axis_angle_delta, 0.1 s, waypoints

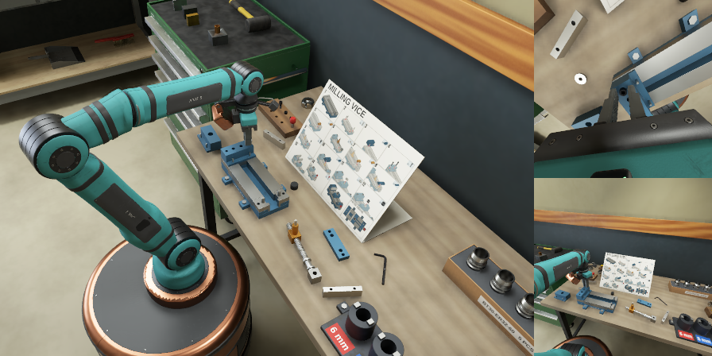R 373 58 921, 0 -1 -100, -33 -94 1, 18. Camera -142 -941 1842, 36 62 -70, 87 -50 1

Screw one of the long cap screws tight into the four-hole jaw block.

position: -0.1 0.0 0.1; rotation: 0.00 0.02 -1.00 2.0; gripper: 0.0
